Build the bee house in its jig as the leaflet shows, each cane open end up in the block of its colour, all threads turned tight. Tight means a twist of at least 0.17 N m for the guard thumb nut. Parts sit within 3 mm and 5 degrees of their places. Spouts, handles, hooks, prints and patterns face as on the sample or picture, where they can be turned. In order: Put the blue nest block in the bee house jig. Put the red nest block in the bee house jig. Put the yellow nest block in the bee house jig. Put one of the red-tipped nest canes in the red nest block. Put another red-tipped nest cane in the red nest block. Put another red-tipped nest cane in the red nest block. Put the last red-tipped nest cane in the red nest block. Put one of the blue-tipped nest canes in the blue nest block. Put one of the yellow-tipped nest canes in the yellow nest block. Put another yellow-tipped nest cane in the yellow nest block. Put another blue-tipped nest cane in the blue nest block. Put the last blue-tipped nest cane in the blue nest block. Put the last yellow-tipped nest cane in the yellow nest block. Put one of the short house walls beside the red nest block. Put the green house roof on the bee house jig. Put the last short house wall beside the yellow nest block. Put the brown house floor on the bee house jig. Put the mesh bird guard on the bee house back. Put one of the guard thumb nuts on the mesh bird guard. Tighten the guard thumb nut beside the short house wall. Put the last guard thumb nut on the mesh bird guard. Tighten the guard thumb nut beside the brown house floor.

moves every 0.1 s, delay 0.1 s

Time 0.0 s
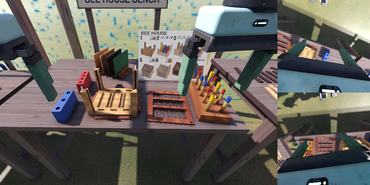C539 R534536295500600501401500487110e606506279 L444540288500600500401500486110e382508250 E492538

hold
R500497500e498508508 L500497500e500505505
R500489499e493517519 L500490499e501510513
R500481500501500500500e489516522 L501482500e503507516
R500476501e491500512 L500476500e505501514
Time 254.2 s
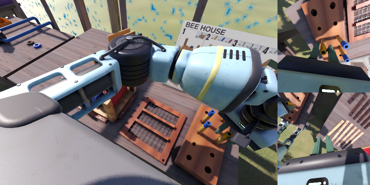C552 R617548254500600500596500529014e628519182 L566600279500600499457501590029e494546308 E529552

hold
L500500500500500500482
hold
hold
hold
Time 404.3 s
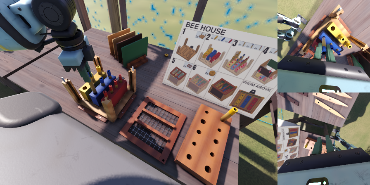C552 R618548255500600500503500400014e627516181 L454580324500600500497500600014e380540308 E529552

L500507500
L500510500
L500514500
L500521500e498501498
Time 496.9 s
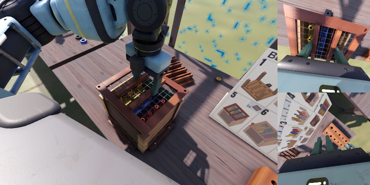C552 R618547254500600501503501400014e627515181 L504576311500600499570500429069e430533329 E529552

hold
L500500500
hold
hold
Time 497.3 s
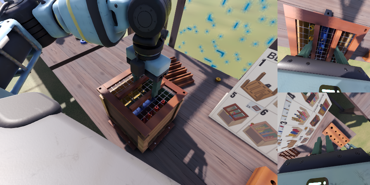C552 R618547254500600500503500400014e627515181 L504577311500600499570500429069e430534330 E529552

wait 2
L500501500
L499503500
L499505500500501499500
L499505500
L500505500
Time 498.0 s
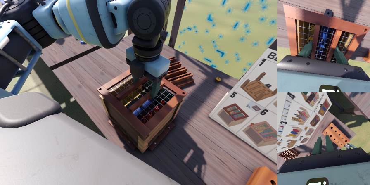C552 R618547254500600500503500400014e627515181 L503579311501600499569499428069e429535330 E529552

L500505500
L500503500
hold
hold
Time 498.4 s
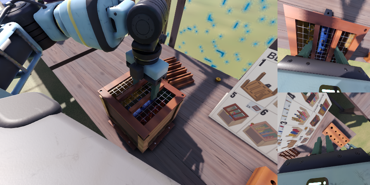C552 R618547254500600500503500400014e627515181 L503580311501600499570499428069e429536330 E529552

L500504500
L500508501
L500509501
L500507500
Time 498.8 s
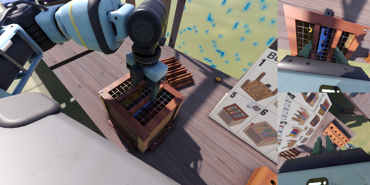C552 R618547254500600500503500400014e627515181 L503583312501600499570499428069e429538330 E529552

L500505500
L500503500
hold
hold
L500501500500499500515
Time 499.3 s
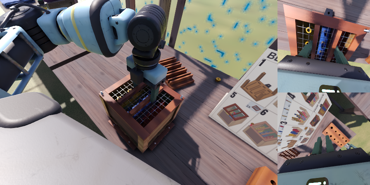C552 R618547254500600500503500400014e627515181 L503585312501600499570499428069e429538330 E529552

hold
L500500500500500500500
hold
hold
hold
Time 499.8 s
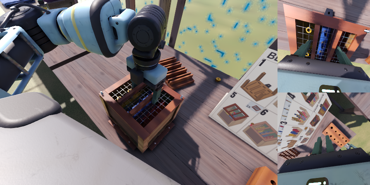C552 R618547254500600500503500400014e627515181 L503585312500600499570499429084e429538330 E529552

L499494502
L497483506
L492478515501498499500
L486482527502495499500
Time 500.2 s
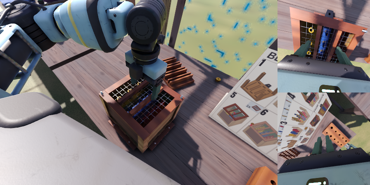C552 R618547254500600500503500400014e627515181 L502580314501600500570499429084e428537330 E529552

L480490537503491498500
L478497543504488497500e471498494
L477501546505487497500
L477502546505488498500
